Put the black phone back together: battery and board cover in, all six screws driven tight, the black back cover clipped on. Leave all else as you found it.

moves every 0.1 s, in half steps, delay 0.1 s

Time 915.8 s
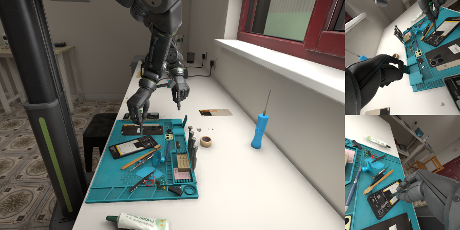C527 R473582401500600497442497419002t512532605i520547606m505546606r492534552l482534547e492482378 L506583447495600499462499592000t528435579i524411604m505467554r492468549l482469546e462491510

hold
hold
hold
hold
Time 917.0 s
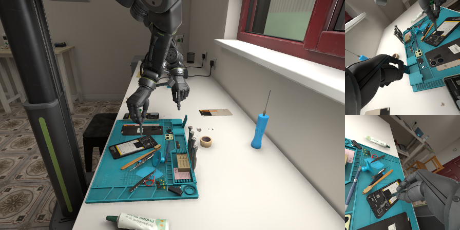C527 R473581402500600497442497419002t512532605i520547606m505546606r492534552l482534547e492482379 L506583447495600499462499592000t528435579i524411604m505467554r492468549l482469546e462491510

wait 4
R497498504
hold
hold
R497498504
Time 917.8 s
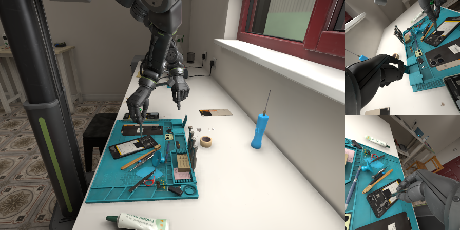C527 R473581403500600497442497419002t512532605i520547606m505546606r492534552l482534547e492482379 L506583447495600499462499592000t528435579i524411604m505467554r492468549l482469546e462491510

hold
hold
R498500502
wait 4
R500496498504500501500
R501496494506500503500
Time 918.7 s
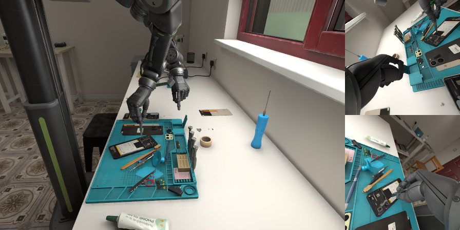C527 R473581403500600497442497419002t512532605i520547606m505546606r492534552l482534547e492482379 L506583447495600499462499592000t528435579i524411604m505467554r492468549l482469546e462491510

R503496492510500504500
R501498492510500504500
R501498494
hold
